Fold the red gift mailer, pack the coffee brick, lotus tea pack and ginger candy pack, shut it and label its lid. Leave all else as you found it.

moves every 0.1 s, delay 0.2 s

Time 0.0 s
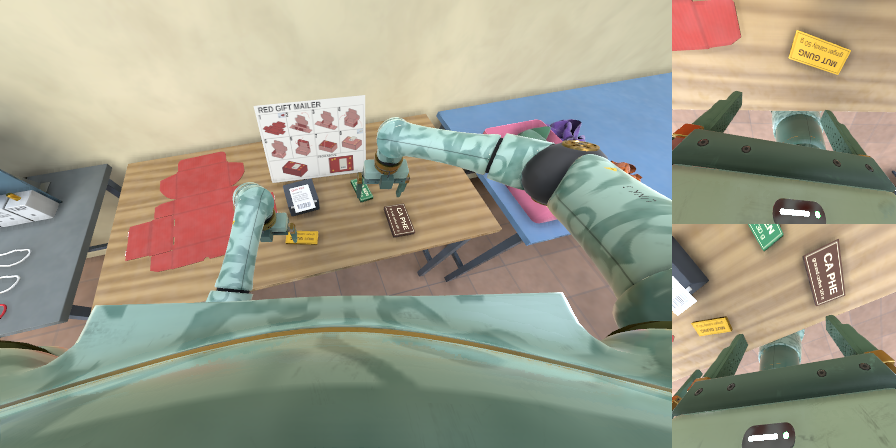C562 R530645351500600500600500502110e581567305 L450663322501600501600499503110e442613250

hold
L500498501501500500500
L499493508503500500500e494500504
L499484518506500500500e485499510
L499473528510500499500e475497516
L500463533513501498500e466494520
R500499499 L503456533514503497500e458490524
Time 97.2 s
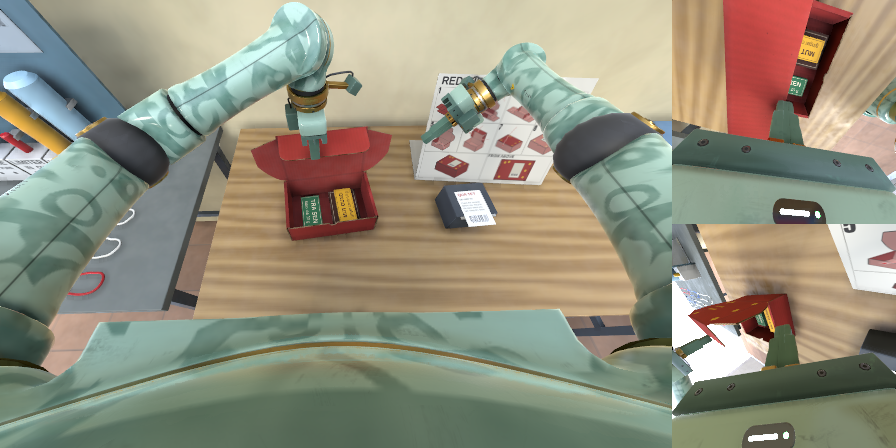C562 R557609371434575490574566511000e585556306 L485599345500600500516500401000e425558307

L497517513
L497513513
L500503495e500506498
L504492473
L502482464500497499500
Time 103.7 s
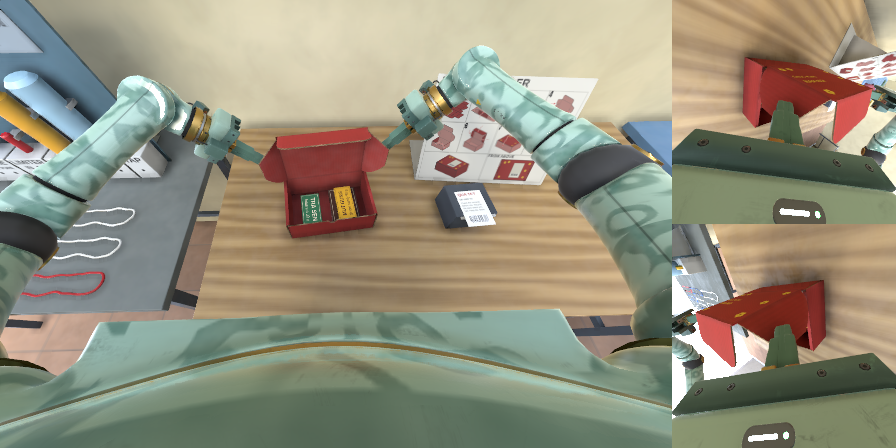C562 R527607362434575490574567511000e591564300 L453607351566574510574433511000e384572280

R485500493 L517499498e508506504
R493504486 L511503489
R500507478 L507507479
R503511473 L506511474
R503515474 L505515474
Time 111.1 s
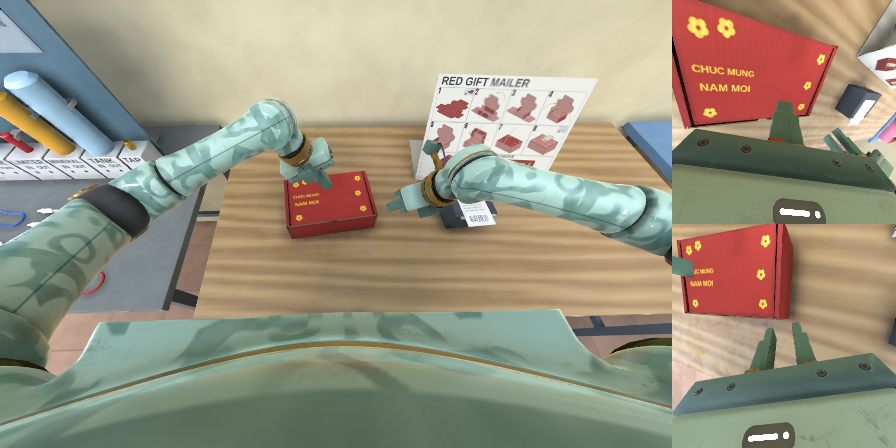C562 R536620326468589531588517544024e616566277 L493617342539592506591460514000e410577295

R550497511513483482500 L504484533496499526500
R551497506513483482500 L503488520498499516500
R551497501514483483500 L501494507500500506500
R548496494514483483500
R547497488514483482500
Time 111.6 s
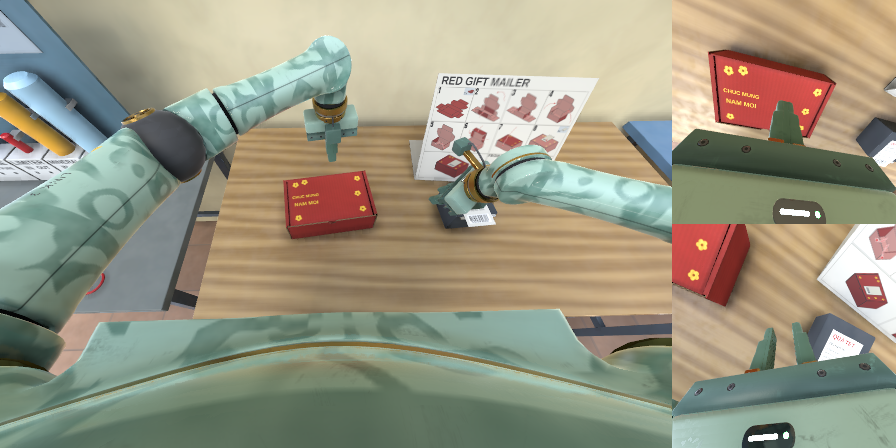C562 R563619332484587546568476569024e626556265 L494611356500600500599500516000e439556308

R545498482514483482500
R541498475513483482500
R535498468513483482500
R529499464514483482500
R523499461514482483500e500472468
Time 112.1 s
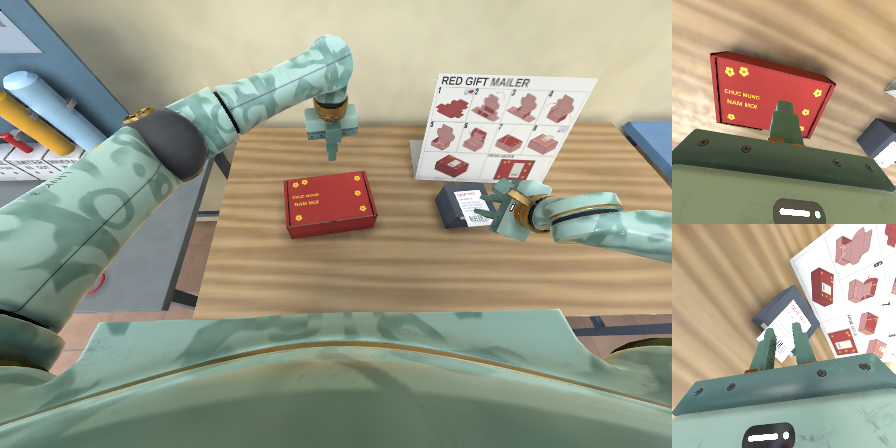C562 R587618322494577564530440575024e634542245 L494611357500600500599500516000e440556309

R518499461513483484500e498479470
R510498475509490490500
R502499492
hold
R500500501500499500500 L500500500
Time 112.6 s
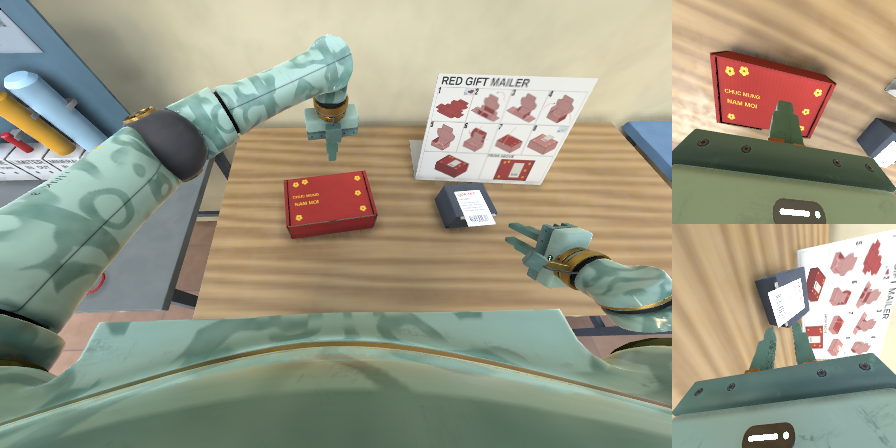C562 R597617305494564576495423564024e634529229 L494610357500600500599500516000e440556309

R500499500
R500499500500500500500
hold
hold
hold
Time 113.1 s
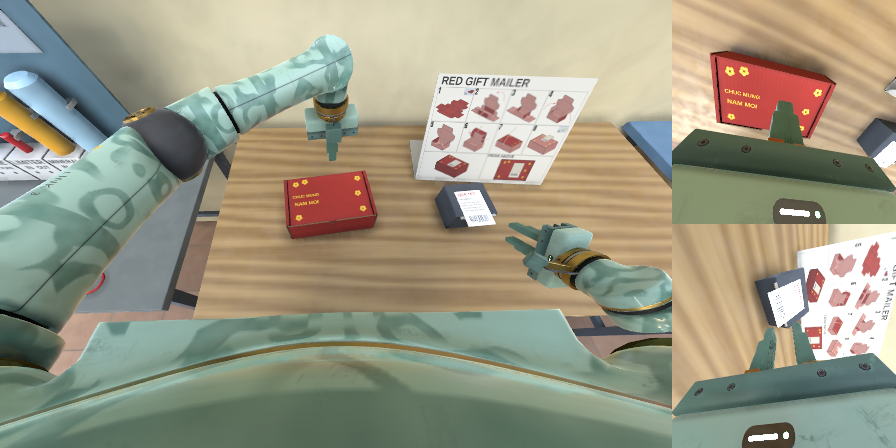C562 R597617305493564576494423564024e634529229 L494610357500600500599500516000e440556309

hold
R500511503509500501500
R499522507518501502500
R498525508522500502500
R497525507522499502500
R496525508521500503500
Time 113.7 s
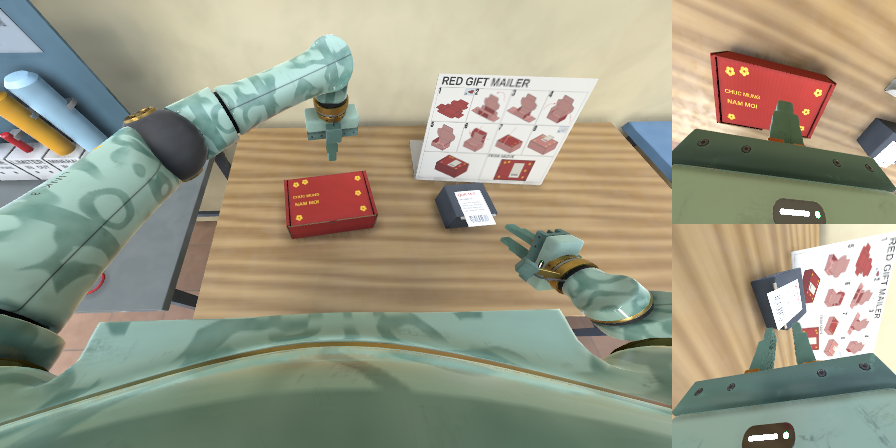C562 R597622307493554584495416554024e635535234 L495610357500600500599500516000e440556309

R496523511520500503500
R497516518516500502500
R497509525510501501500
R497503525505501500500
R498500520
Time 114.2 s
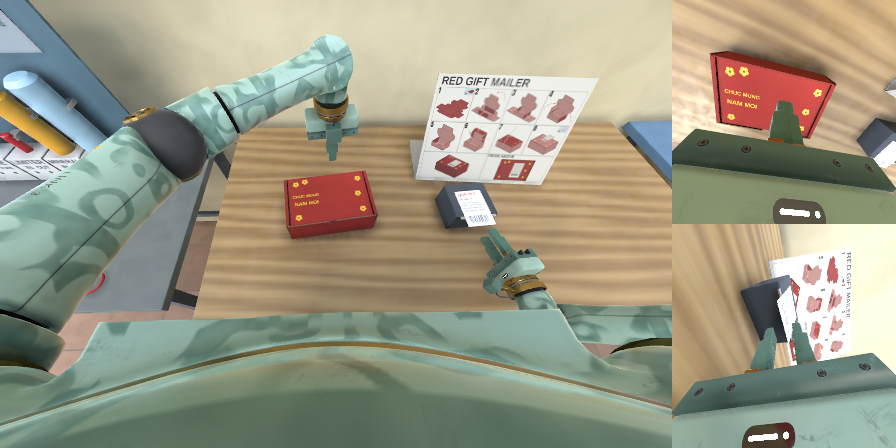C562 R595635315490518598499402518024e629561252 L494610357500600500599500516000e440556309

R500499512
hold
R500500500
hold
hold
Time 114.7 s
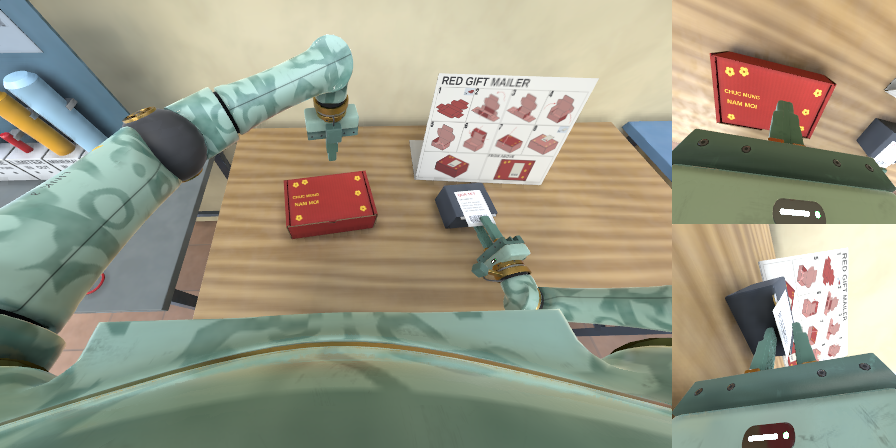C562 R595635322491515598499401515024e628562254 L494611357500600500599500516000e440556309

hold
R500499499500500500476
hold
hold
hold
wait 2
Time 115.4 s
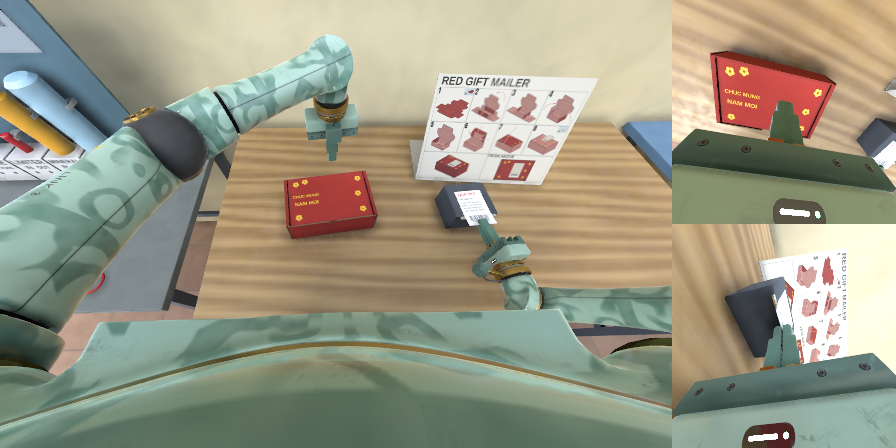C562 R595635322491515598498401515000e628562254 L495611357500600500599500516000e440556309

R500496499
R500489498
R500483494
R501480489
R502477484
R500474481
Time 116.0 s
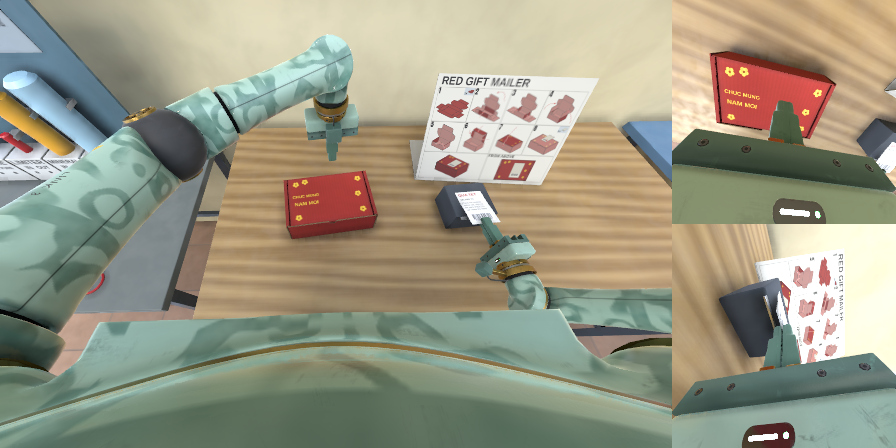C562 R595630320491516598499401516000e631557250 L494611357500600500599500516000e440556309

R490472483
R477473488500499500500
R463476497
R454481507500499500500
R449485513499499500500e491520524
